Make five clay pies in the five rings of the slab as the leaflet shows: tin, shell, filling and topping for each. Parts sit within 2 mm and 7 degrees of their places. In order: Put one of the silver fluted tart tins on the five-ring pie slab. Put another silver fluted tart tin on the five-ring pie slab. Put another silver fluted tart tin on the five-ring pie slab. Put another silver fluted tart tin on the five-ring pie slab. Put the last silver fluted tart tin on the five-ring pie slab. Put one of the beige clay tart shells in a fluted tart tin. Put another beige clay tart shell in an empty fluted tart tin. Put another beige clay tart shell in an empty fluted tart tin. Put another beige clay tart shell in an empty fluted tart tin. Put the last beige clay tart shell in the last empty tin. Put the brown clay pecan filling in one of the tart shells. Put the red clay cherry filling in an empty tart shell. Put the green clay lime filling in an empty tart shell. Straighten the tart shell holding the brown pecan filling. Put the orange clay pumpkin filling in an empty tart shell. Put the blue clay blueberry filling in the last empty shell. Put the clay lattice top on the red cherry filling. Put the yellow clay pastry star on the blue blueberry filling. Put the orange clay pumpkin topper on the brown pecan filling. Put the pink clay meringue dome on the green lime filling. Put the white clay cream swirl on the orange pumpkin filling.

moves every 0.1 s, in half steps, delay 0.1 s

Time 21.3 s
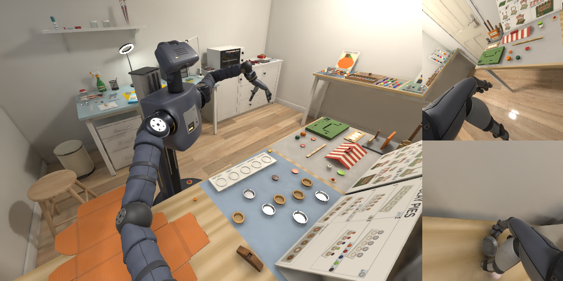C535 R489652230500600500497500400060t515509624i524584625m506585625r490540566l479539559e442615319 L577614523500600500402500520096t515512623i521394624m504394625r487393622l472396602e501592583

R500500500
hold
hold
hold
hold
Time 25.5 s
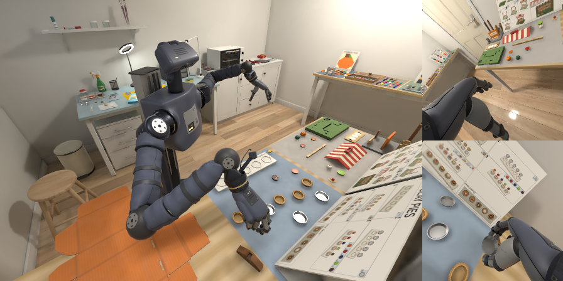C535 R529633329500600500568500427041t515518625i524575625m506574625r490541563l478540557e445625323 L577614523500600500402500520096t515512623i521394624m504394625r487393622l472396602e501592583

R537498601500480500500e559484504
R537500601502478499500e563482509
R539500601502478499500e565482510
R538500599502480499500e569478515
R537498601502480499500e570474517
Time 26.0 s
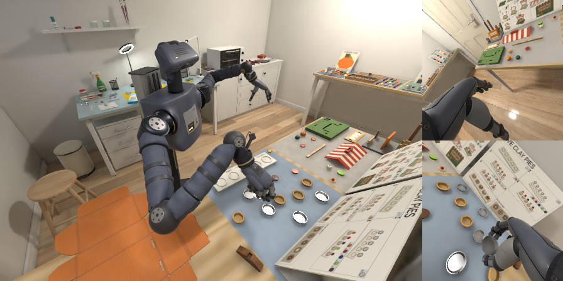C535 R540633356500600500581500441041t515518625i524575625m506574625r490541563l478540557e461621324 L577614523500600500402500520096t515512623i521394624m504394625r487393622l472396602e501592583

R537498601502478499500e574474526
R539500601500478500500e576476532
R538500599500480500500e572476533
R538500599502480499500e572486544
R537500601502478499500e571496553
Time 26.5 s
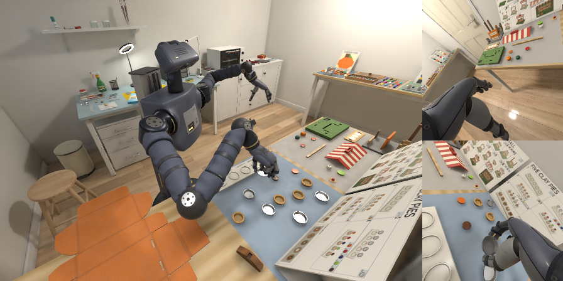C535 R551633382500600500591500458041t515518625i524575625m506574625r490541563l478540557e481615331 L577614523500600500402500520096t515512623i521394624m504394625r487393622l472396602e501592583

R537500601500478500500
R539500601500480500500
R538504599502480499500
R535514596501480497500
R530532581501480497500
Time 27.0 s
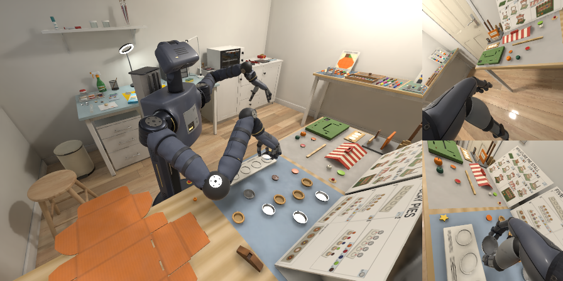C535 R561634409499600500597501476041t515518625i524575625m506574625r490541563l478540557e500614347 L577614523500600500402500520096t515512623i521394624m504394625r487393622l472396602e501592583

R522546560500484500500
R512552534500488500500e503520514
R505548513502492499500
R500536500
R499522498
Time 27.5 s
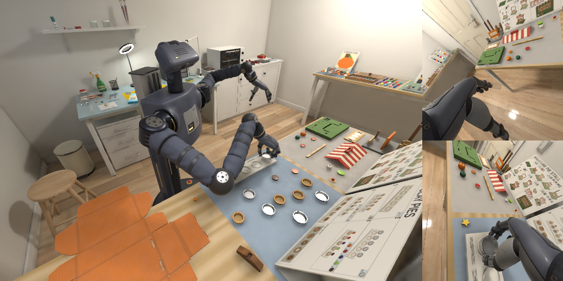C535 R566645420499600500599501487041t515518625i524575625m506574625r490541563l478540557e504619355 L577614523500600500402500520096t515512623i521394624m504394625r487393622l472396602e501592583

R500510500
R500504500499500498500
hold
hold
hold
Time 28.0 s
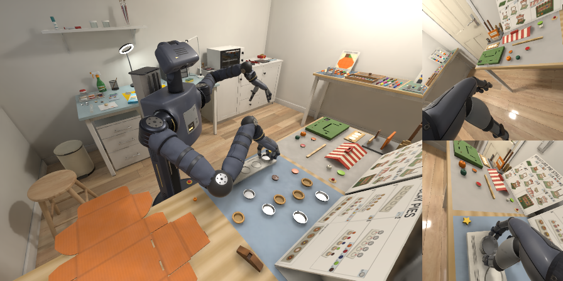C535 R566647420500600500599500487041t515518625i524575625m506574625r490541563l478540557e503620354 L577614523500600500402500520096t515512623i521394624m504394625r487393622l472396602e501592583

R503500501
R504502501
R504502501
R502504499
hold
hold
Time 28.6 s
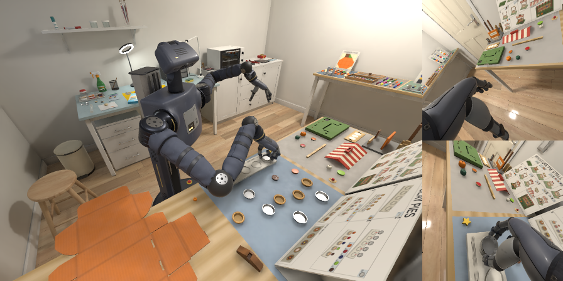C535 R567648420500600500599500487041t515518625i524575625m506574625r490541563l478540557e503621355 L577614523500600500402500520096t515512623i521394624m504394625r487393622l472396602e501592583

hold
Rt499501500m500499500
R500502500t499500500m500499500
Rt500499500i500502500m500502500
Rt500497500i500503500m500503500
R500494500t501496500i500505500m500504500
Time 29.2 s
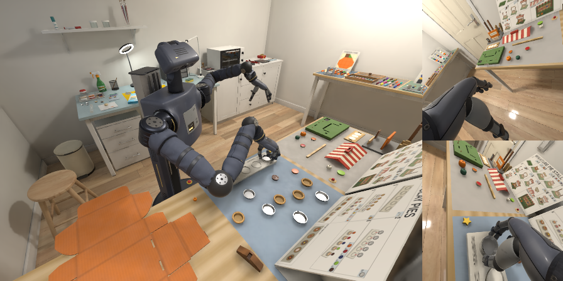C535 R567648420500600500599500487044t515517625i524576625m506575625r490541563l478540557e503621355 L577614523500600500402500520096t515512623i521394624m504394625r487393622l472396602e501592583

R500488500t500492500i500508500m500508500r500500501l500500501
R499474498i500506500m500508500r500500502
R502462495m500505500l500500501
R516452479l500500501
R529452462r500500501
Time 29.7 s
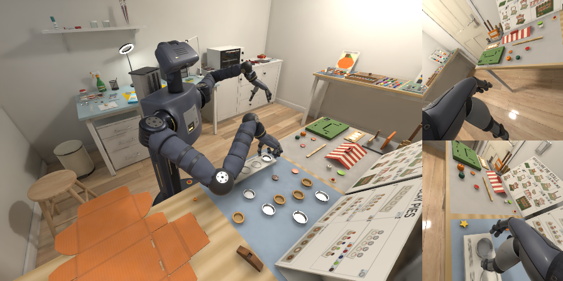C535 R567642420500600500599500488060t515509625i524584625m506584625r490541565l478540558e504619355 L577614523500600500402500520096t515512623i521394624m504394625r487393622l472396602e501592583

R544466439
R555482422l501499501
R560492414e485482471
R561496416500500500500e487482475
R561500416t500501500
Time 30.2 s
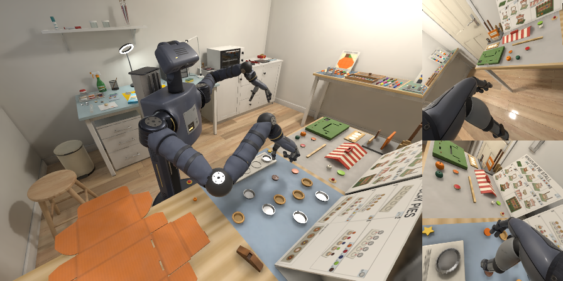C535 R580636401500600500599500488060t515509625i524584625m506584626r490541566l479539560e502613349 L577614523500600500402500520096t515512623i521394624m504394625r487393622l472396602e501592583

R561500416
R561500416
R561500416
R561504416
R560508419
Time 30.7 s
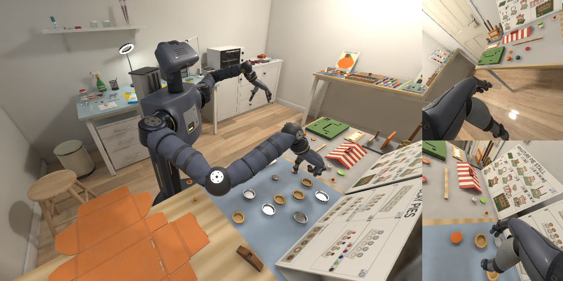C535 R596636378499600500599501488060t515509625i524584625m506584626r490541566l479539560e502609347 L577614523500600500402500520096t515512623i521394624m504394625r487393622l472396602e501592583

R553520429
R543530444
R529540462
R516540479
R505532492
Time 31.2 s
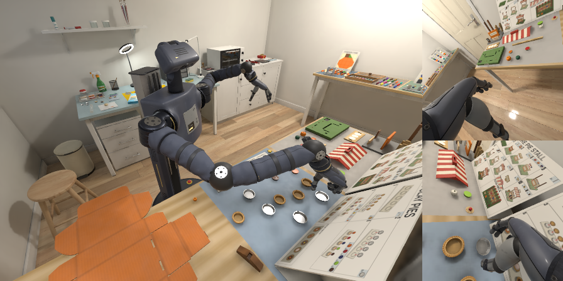C535 R607643363499600501599501488060t515509625i524584625m506584626r490541566l479539560e505608351 L577614523500600500402500520096t515512623i521394624m504394625r487393622l472396602e501592583

R501520497
R500510500
hold
hold
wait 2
R502504506
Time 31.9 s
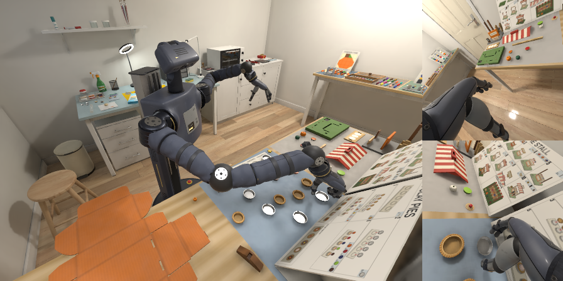C535 R608647362500600500599500487060t515509625i524584625m506584626r490541566l479539560e505611352 L577614523500600500402500520096t515512623i521394624m504394625r487393622l472396602e501592583

R505508509
R505516507
R501520504
R500522500
R499516498e499502498
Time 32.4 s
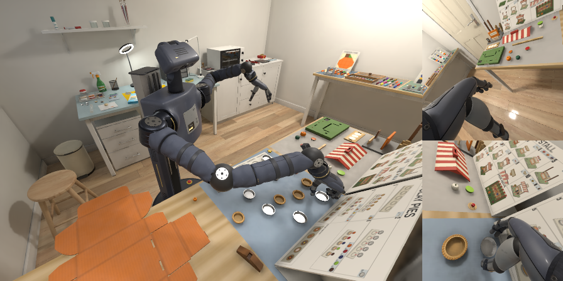C535 R608650363500600500599500488060t515509625i524584625m506584626r490541566l479539560e506612353 L577614523500600500402500520096t515512623i521394624m504394625r487393622l472396602e501592583

Re499498496
hold
R501500502
hold
R500500500t500502500i500496500m500496500
Rt500510500i500490500m500495500
R499502498i500495500m500495500
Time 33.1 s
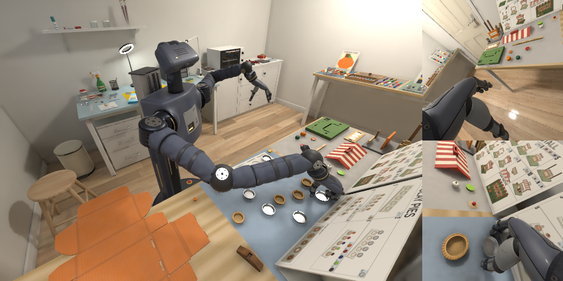C535 R608652363500600500599500487058t515510625i524583625m506583626r490541566l479539560e505612353 L577614523500600500402500520096t515512623i521394624m504394625r487393622l472396602e501593583

Rt500503500i500495500m500495500
R500502500t500503500i500497500m500495500
Rt500501500i500498500m500499500r500500499l500500499
Rt500503499i500498500m500500499r500500498l500501498
Rt501504499i500498500m500499500
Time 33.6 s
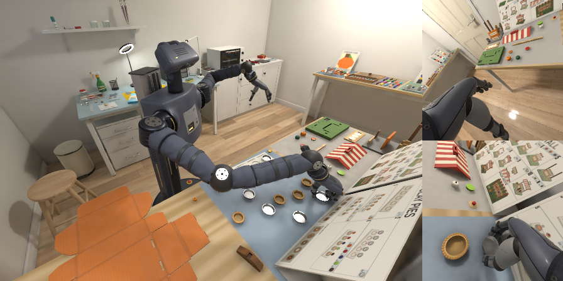C535 R608652363500600500599500487043t515517625i524575625m506576626r490541566l479539560e505612353 L577614523500600500402500520096t515512623i521394624m504394625r487393622l472396602e501593583

Rm500499500
Rt500502500r500500499l500500499
hold
hold
hold
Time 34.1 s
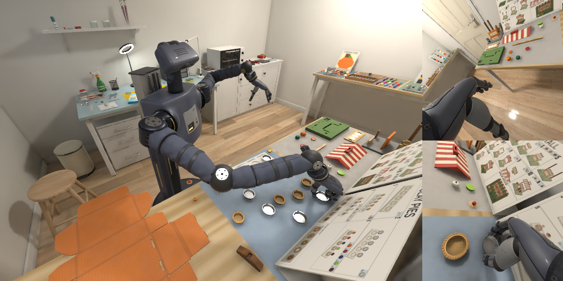C535 R608652363500600500599500487041t515519624i524575626m506576625r490540563l479540557e505612353 L577614523500600500402500520096t515512623i521394624m504394625r487393622l472396602e501593583

R500494500
R500486500
R500472500
R499458503500498500500
R490444514500496500500
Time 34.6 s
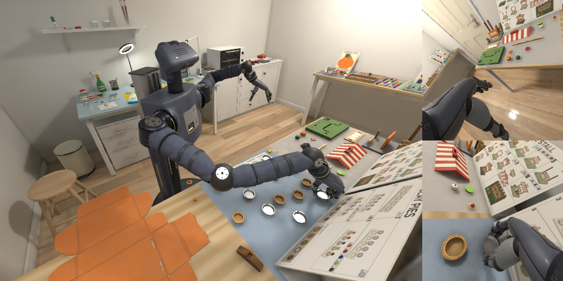C535 R608648363500600500599500488041t515519625i524575626m506576625r490540563l479540557e506611353 L577614523500600500402500520096t515512623i521394624m504394625r487393622l472396602e501593583

R481436530500496500500
R469440554500494500500
R455456574500492500500
R446476586501492502500e491500486
R444488591501494502500
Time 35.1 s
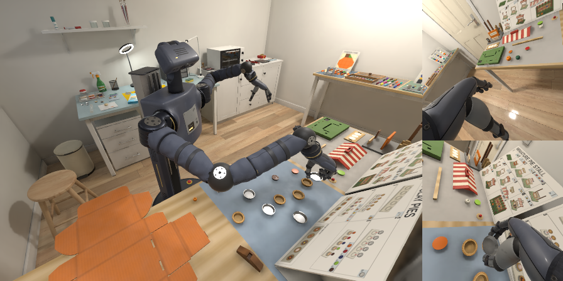C535 R601635377501600500600499493041t515519625i524575626m506576625r490540563l479540557e504608350 L577614523500600500402500520096t515512623i521394624m504394625r487393622l472396602e501593583

R445494593501494502500
R445496595501492502500
R445496595501492502500
R445496593500492500500
R445496593500492500500
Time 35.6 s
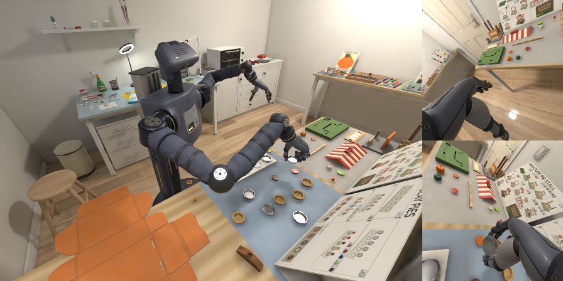C535 R587633401500600500600500499041t515519625i524575626m506576625r490540563l479540557e504610350 L577614523500600500402500520096t515512623i521394624m504394625r487393622l472396602e501593583

R445494593501492502500e515502524
R445494593501492502500e520496531
R445494593501492502500e522498537
R445496593500492500500e524500542
R446496590500492500500e524500547
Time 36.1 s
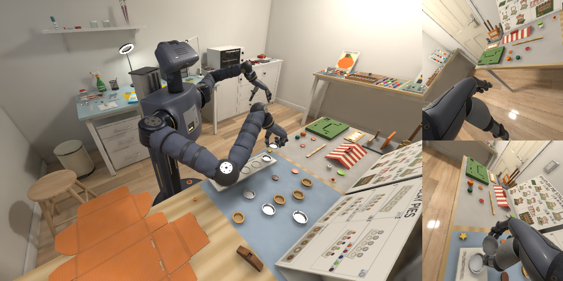C535 R572631427500600500600500506041t515519625i524575626m506576625r490540563l479540557e509610358 L577614523500600500402500520096t515512623i521394624m504394625r487393622l472396602e501592583

R453494581500494500500e524496547
R459496568501494502500
R471498549
R480496533
R491498516500498500500
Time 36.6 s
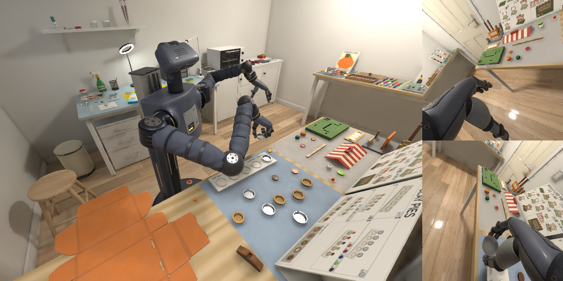C535 R562631445500600500599500511041t515519625i524575626m506576625r490540563l479540557e514610368 L577614523500600500402500520096t515512623i521394624m504394625r487393622l472396602e501593583

hold
hold
R499500498
B500500499
B500500490
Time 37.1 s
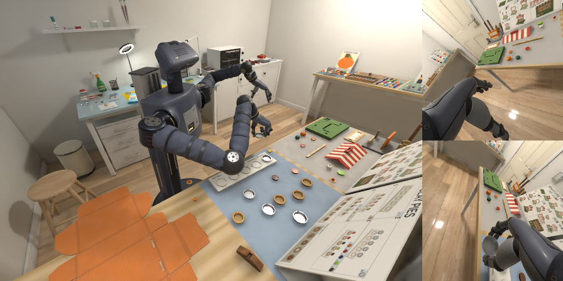C535 R561630446500600500599500512041t515519625i524575626m506576625r490540563l479540557e515610370 L577614523500600500402500520096t515512623i521394624m504394625r487393622l472396602e501593583

R500500500 B500500474
L501500496 B500500456
R501500496 B500500442
R500500494 B500500435
L501498497 B500500435
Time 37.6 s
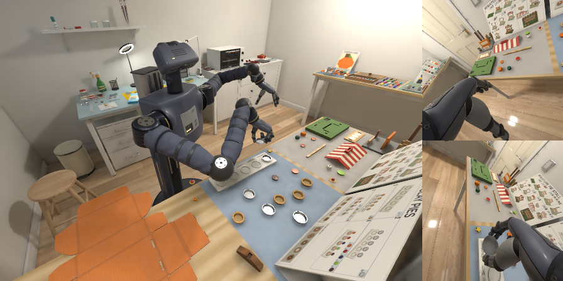C535 R559630430500600500600500498041t515519625i524575626m506576625r490540563l479540557e504610363 L585614504500600500406500533096t515512623i521394624m504394625r487393622l472396602e515593576

B500500442
B500500455
L499500503 B500500472
R499498504 L498500505
L498500507
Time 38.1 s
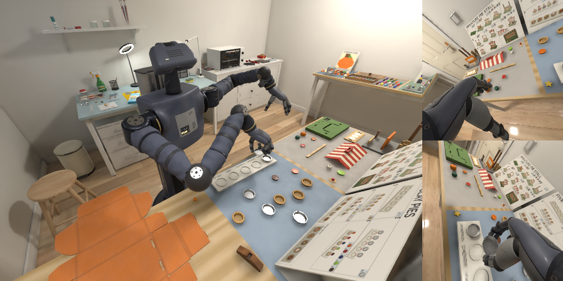C535 R552630411500600500598500481041t515519625i524575626m506576625r490540563l479540557e485610353 L591614479500600500413500549096t515512623i521394624m504394625r487393622l472396602e537593560

R501500504
L500500500
hold
hold
hold
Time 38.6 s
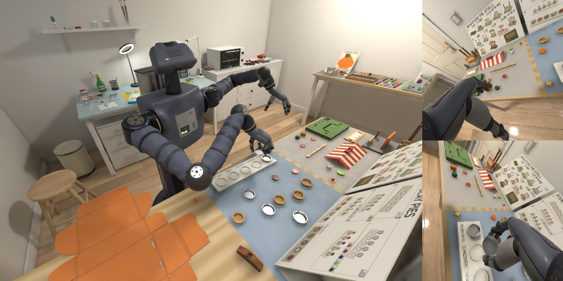C535 R553630412500600500598500482041t515519625i524575626m506576625r490540563l479540557e486610353 L591614481500600500412500548096t515512623i521394624m504394625r487393622l472396602e536593561

R500504500
R499510498
R499520498
R499532498
R499546496500502500500
R499556496
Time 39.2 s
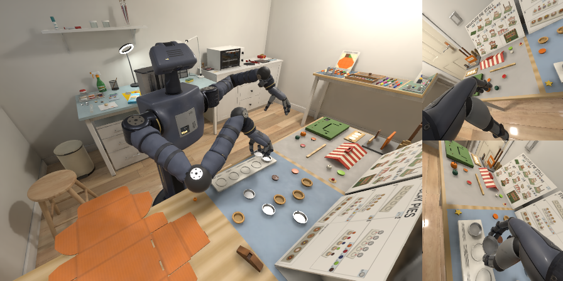C535 R553635412500600500598500482041t515519625i524575626m506576625r490540563l479540557e485613353 L591614481500600500412500548096t515512623i521394624m504394625r487393622l472396602e536593561

R499554496
R499542498
R499528498
R500516500
R500508500
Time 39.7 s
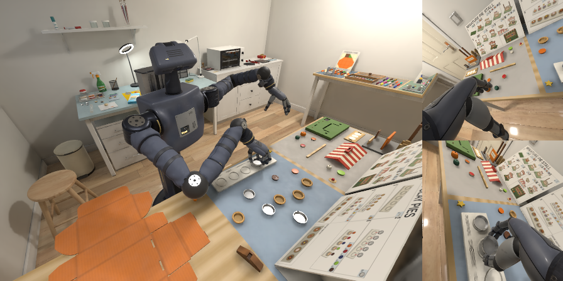C535 R553647411500600500598500481041t515519625i524575626m506576625r490540563l479540557e482619353 L591614481500600500412500548096t515512623i521394624m504394625r487393622l472396602e536593561

hold
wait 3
R498500501
R494502502
hold
R498502501
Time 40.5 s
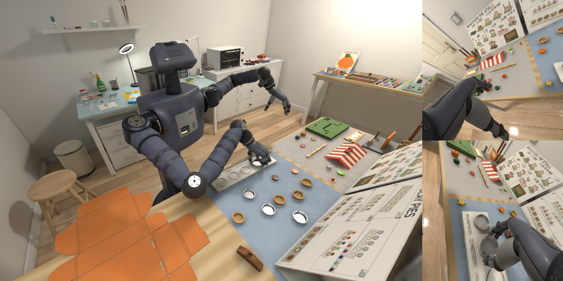C535 R552648411500600500598500481041t515519625i524575626m506576625r490540563l479540557e481620353 L591614481500600500412500548096t515512623i521394624m504394625r487393622l472396602e536593561

R500502500
hold
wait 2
R499500498t500501500i500499500
R499502498t500501500i500499500
Rt500498500i500502500m500502500
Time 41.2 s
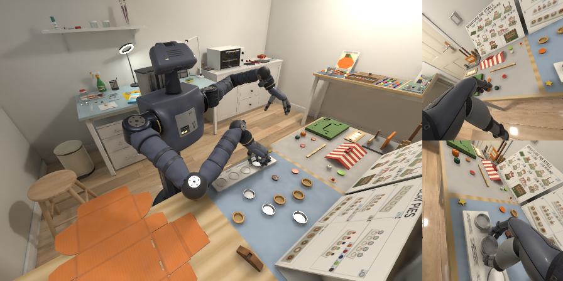C535 R552648411500600500598500481042t515519625i524575626m506576625r490540563l479540557e481620352 L591614481500600500412500548096t515512623i521394624m504394625r487393622l472396602e536593561

R500500500t500497500i500503500m500503500
R500494500t500496500i500505500m500505500
R500486500t500492500i500508500m500508500r500500501l500500501
R500472500m500506500r500500502
R502462495m500503500l500500501
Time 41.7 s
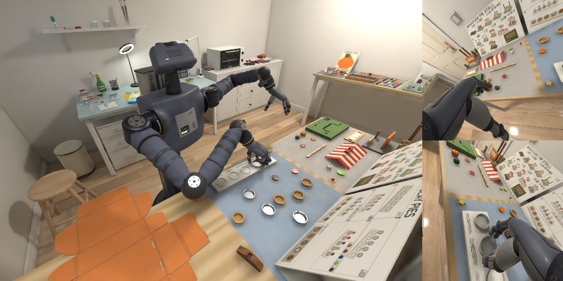C535 R552647411500600500598500481052t515514625i524581626m506581625r490540564l478540557e481620352 L591614481500600500412500548096t515512623i521394624m504394625r487393622l472396602e536593561

R509454473500496500500l500500501e498470484
R517452449500494500500r500500501e486466469
R527464422500492500500
R534482407500490500500l501499501
R538494399500490500500
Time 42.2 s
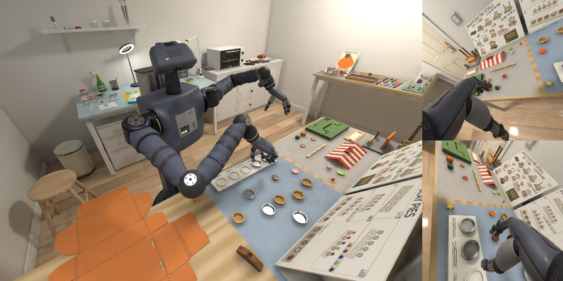C535 R555637401500600500599500485060t515509625i524584626m506584625r490540566l478540559e479613347 L591614481500600500412500548096t515512623i521394624m504394625r487393622l472396602e536593561

R537498397500490500500
R537498397501490497500
R537500397501490497500
R537500397500490500500
R537500397500490500500
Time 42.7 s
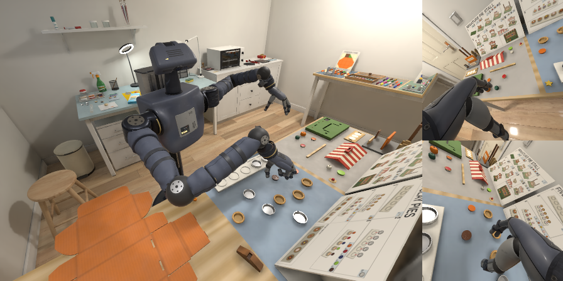C535 R565636374500600500600500494060t515509625i524584626m506584625r490540566l479539560e472612340 L591614481500600500412500548096t515512623i521394624m504394625r487393622l472396602e536593561

R538502399499490498500
R536508401499490498500
R532518412499492498500
R526530426499492498500
R518538451497494499500e509500507
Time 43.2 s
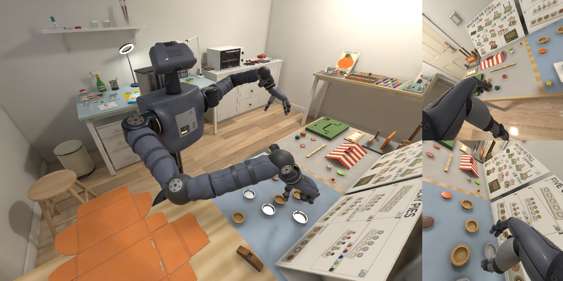C535 R574638348500600501600500503060t515509625i524584626m506584625r490540566l479539560e473609340 L591614481500600500412500548096t515512623i521394624m504394625r487393622l472396602e536593561

R510540475498496501500
R503532490
R501522497499498498500
R499510498
hold
